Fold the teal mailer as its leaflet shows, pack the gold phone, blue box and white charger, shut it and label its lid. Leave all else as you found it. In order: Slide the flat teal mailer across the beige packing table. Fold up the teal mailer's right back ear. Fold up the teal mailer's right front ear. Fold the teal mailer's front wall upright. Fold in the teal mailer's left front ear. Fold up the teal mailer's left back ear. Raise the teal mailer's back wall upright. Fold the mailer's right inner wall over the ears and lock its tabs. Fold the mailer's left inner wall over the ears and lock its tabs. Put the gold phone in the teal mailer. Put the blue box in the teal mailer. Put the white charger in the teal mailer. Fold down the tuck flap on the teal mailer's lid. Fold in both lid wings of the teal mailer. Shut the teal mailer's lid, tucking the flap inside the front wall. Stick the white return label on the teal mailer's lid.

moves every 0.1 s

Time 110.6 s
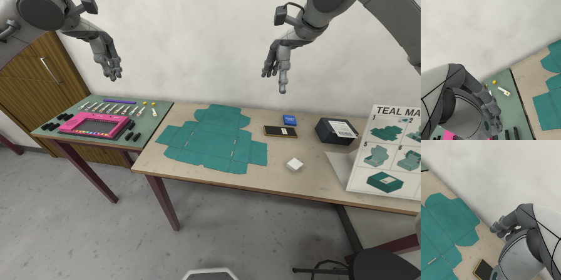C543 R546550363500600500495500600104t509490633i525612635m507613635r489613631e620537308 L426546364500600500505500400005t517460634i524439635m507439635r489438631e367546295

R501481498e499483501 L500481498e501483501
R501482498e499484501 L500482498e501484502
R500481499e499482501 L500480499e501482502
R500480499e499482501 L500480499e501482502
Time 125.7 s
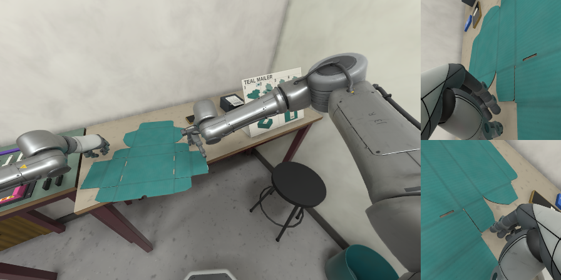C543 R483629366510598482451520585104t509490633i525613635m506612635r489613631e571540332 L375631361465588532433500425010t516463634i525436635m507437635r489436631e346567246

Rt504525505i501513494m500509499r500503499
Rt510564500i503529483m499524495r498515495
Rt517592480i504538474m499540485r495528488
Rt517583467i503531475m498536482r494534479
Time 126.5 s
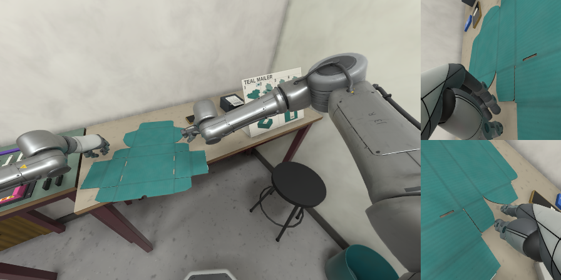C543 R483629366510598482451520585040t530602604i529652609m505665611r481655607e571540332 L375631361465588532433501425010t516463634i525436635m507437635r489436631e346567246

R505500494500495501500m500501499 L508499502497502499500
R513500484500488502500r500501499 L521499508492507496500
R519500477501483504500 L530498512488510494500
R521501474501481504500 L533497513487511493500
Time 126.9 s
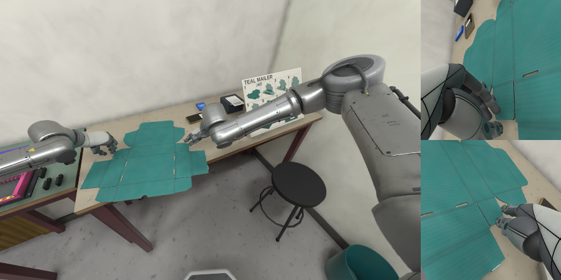C543 R489630359510598486435517574038t530605601i529652608m505666610r481657605e580540331 L384632364474594523426496433010t516463634i525436635m507437635r489436631e347566254

R521501473501481504500 L533498513487512492500
R520500473500482504500 L532498513487512492500
R520501473500481504500e525495490 L532498513487512492500
R520501474500481504500 L533499513487511492500
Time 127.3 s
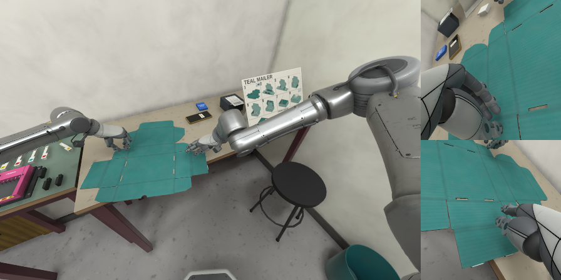C543 R497630348508599490416512552038t530605601i529652608m505666610r481657605e593539326 L398631370488599508414494449010t516463634i525436635m507437635r489436631e353568270

R520500474500481504500 L533499514487511493500
R520501474500481504500 L533499514487511493500
R518501473501482504500 L533499513487512493500
R516501472501482504500 L534500514487512492500
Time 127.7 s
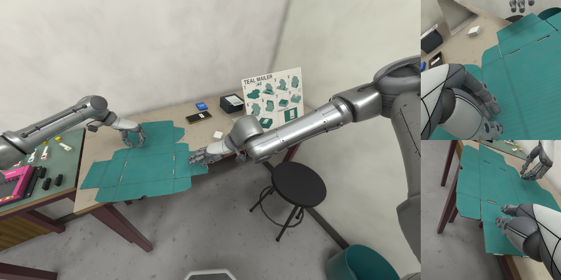C543 R504630337504600494404506527038t530605601i529652608m505666610r481657605e602537321 L412632375499599489406496466010t516463634i525436635m507437635r489436631e365573288

R511502471501481504500 L528509511490509494500
R503503469501481505500 L516524506494505497500
R488505466501483505500 L505525501
R470507465502486504500 L500510499
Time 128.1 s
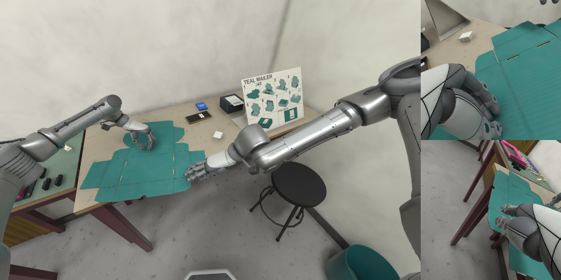C543 R502632324498600497400498501038t530605601i529652608m505666610r481657605e604537320 L418638378503598481404498473009t516463634i525436635m507439634r489438630e375578299

R458510466502491504500 L497502498
R454512469502497506500 Lm500497502r500498501
R458513471503504508500e488574504
R465514472503511510500 Lm499497502
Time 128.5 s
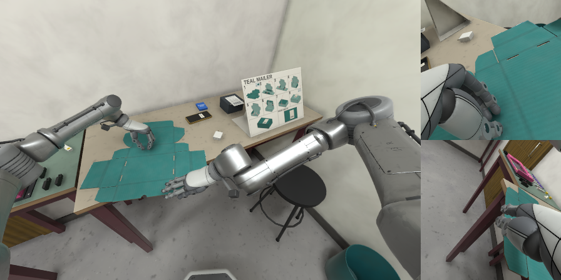C543 R483638311490599501401490499038t530605601i529652608m505666610r481657605e597561325 L418638378503598481404498473010t516463634i525436635m507438634r489436631e375578299

R472514474503516511500 Lr500498501
R478513476503517511500 Lm500497502
R482513477502517511500 Lm500496502
R482513478502517511500
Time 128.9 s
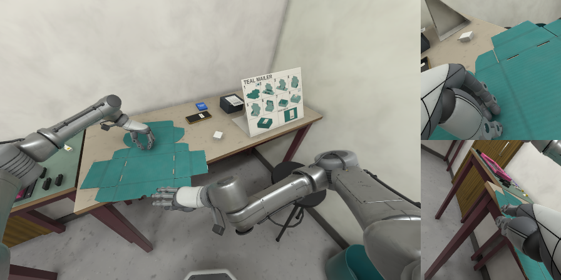C543 R473643301476597508406474523038t530605601i529652608m505666610r481657605e595598315 L418638378503598481404498473010t516463634i525436635m506437634r489436631e375578299

R482516478503517511500
R483523479503517510500 Lm500496503r499498501
R487534487502513507500e491551451
R493546499501506503500e499528466
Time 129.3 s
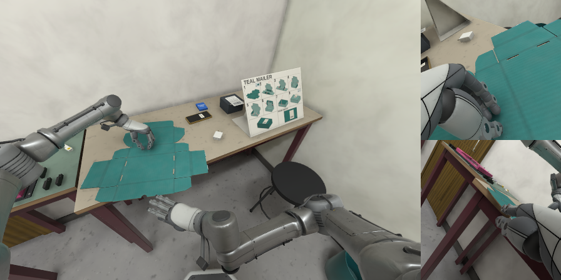C543 R466655295466593516417463541038t530605601i529652608m505666610r481657605e590626294 L418638378503598482404498473010t516463634i525436635m506437635r488435632e375579300

R496544518e503509486 Lm500496502
R496527539e500494508
R496501539e498485521 Lr500499501
R498475519e498483522 Lm501495503
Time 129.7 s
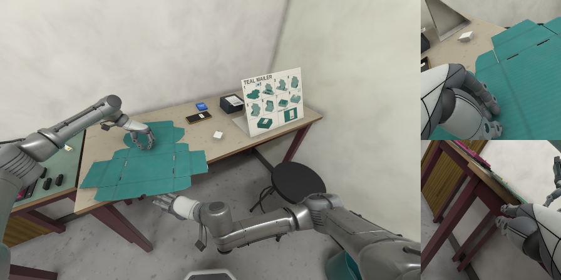C543 R464662308466593516417463541038t530605601i529652608m505666610r481656605e590626294 L418638378503598482404498473010t516463634i525436635m506437635r488436631e375578299

R500460504r500501499e499480523 Lr501498501
R502456501500499499500e499474528
R503456504499497498500r500501498e499466533 Lm500494503
R503457507498495497500r500501498e499458535 Lr500500499
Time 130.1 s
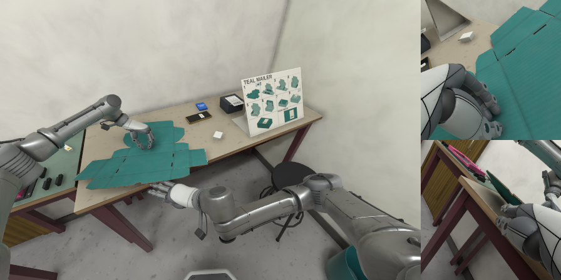C543 R464644310468594514415465539038t530605601i529652608m505666610r481657605e589615306 L418638379503598482404498473010t516463634i525436635m507438635r489434632e375578299

R503457512498494496500e500450536 Lr500501499
R503459517499494495500r501500500e501444535
R503461520499494495500e501441531 Lm500493503r500501500
R502461522499494496500r500499500e502440526
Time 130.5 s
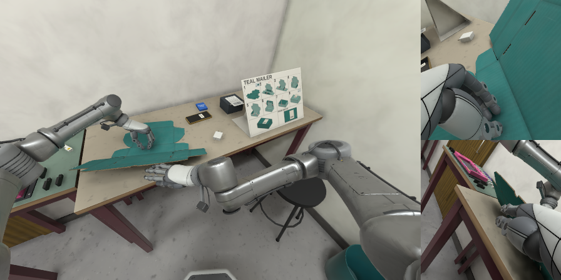C543 R466627317474596510409472531038t530605601i529652608m505666610r482656605e589592320 L418638378503598482404498473009t516462634i525436635m507437635r489435631e375578299

R501463524498494496500r499500500e502438522
R501467528498494496500e500438517 Lm500493504
R500470532499495496500r499500501e499439513
R499472534499496497500r499501499
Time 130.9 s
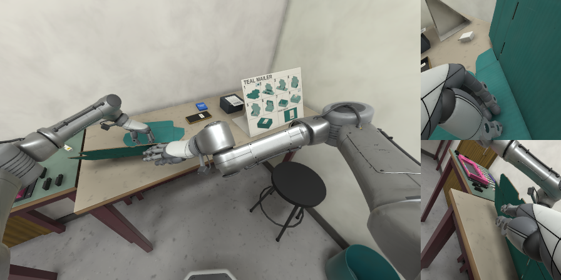C543 R466613329479598506405478523038t530605601i529652608m505666610r482655607e589565328 L418638378503598482404498473010t516462634i525436635m506437635r489436631e375578299

R498475536499497498500 Lm500492504
R496479538500499500500r498502497
R496486530
R498493515r498502497
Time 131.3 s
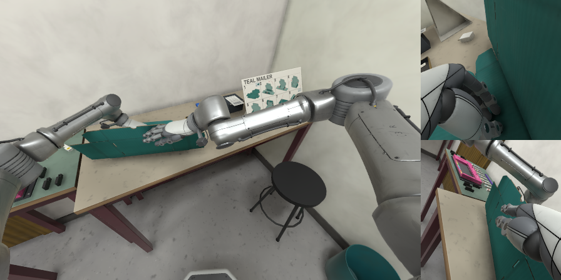C543 R464606343480598504405479521038t530605601i529652608m505666610r482655606e586548330 L418637378503598482404498473010t516462634i525436635m506437635r489436631e375578299

hold
Rr498501498 Lt500501501
Rr498502498
Rr497502498 Lm500491505
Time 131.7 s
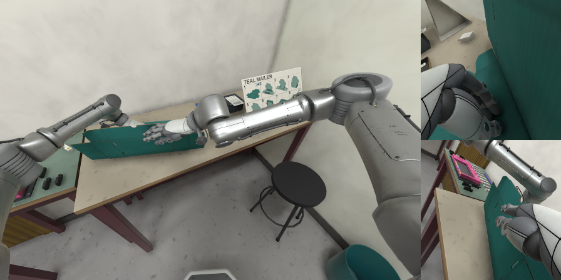C543 R464606343480598505405479522038t530605601i529652608m505666610r481656605e586548330 L418638378503598482404498473009t516462635i525436635m506437635r489436631e375578299

Lt500502500
R502501494r498501499
R504508480r498501499
R506515468500501500500 Lt500499500
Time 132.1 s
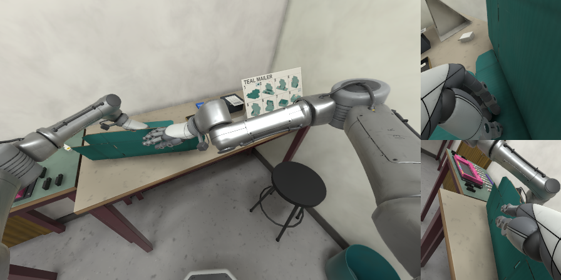C543 R465608337480598505405479522038t530605601i529652608m505666610r480657605e587551329 L418638378503598482404498473011t516464635i525436635m506437636r489436631e375578299

R505522464500502501500
R503526466501503502500 Lm501491504
R501529468501505504500r499500500
R500531469501506505500e502560486 L500505498
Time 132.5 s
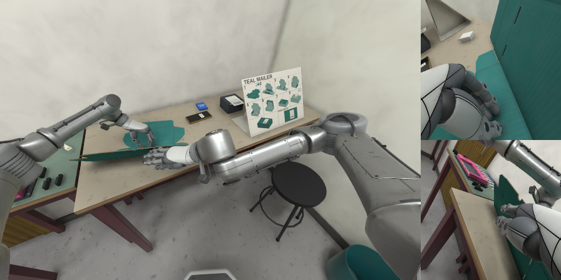C543 R466619323476597508407475527038t530605601i529652608m505666610r480657604e589572327 L418638378503598482404498473010t516463635i525436635m507437636r489436631e375578299

R500532469501507505500r500500501e500561481 L500507499
R504528473501504503500e503546482 L500502498
R516513484500494498500 L501481493501499501500m500490504
R527499493499486493500r500500499 L505466485505497501500e477482483
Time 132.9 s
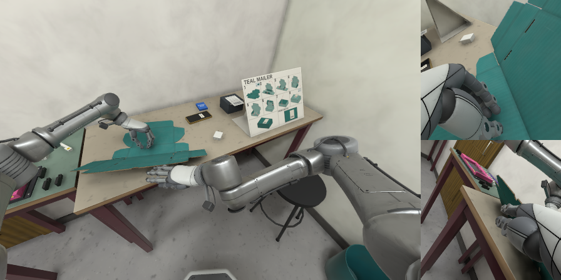C543 R470629314475597508407474525038t530605601i529652608m505666610r480657605e592588320 L419633376503599483404498472014t516463635i525436635m507429639r489436631e374577297

R532492495499483492500r501498502 L510472472511494503500m500502499
R532492494498483492500r501499500 L514487460515492503500m500507497
R531493495498483491500r501500500 L515492458517492502500m500507497
R531492498498484490500r500501499 L513493462516492501500
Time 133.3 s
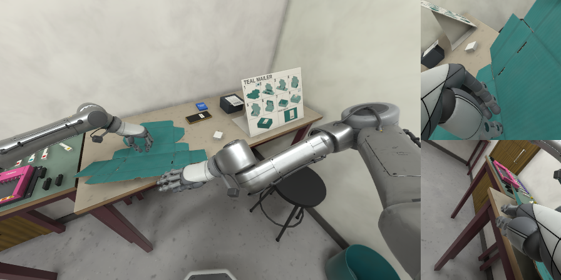C543 R484627312486599502401486501038t530605601i529652608m505666610r481656606e600564323 L424627363498600506408501461011t516463635i525436635m507435636r489436631e358571280

R531489505499486488500 L511494470515492498500m500502499
R534487511499490487500 L510495476515493496500
R542486516497499490500e503425486 L507496479515493495500
R548488521496506494500e514442478 L507496480516493495500
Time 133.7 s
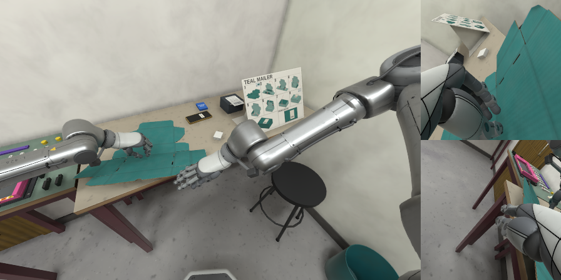C543 R501622317501600498400501492038t530605601i529652608m505666610r481656605e602532321 L428625354502596528413515453010t516463635i525436635m507436635r489436631e351570263

R547493529496510497500 L509495480516493495500
R537499538497511499500 L509497480515493495500
R519507547498510500500 L507507481515493495500
R502512552500509502500e486503510 L504517483513493496500
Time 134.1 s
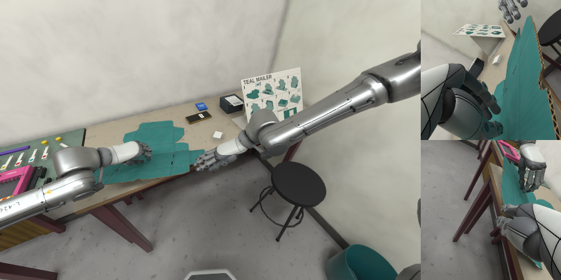C543 R512624334501600493400501507038t530605601i529652608m505666610r481656605e604520316 L431626346504587548420532450010t516463635i525436635m507436635r489436631e349585247

R491514552501508503500e488521515 L501525489
R489514551502507503500 L500529495
R490514551502507504500 L501529497
R489514550503507505500 L502523497
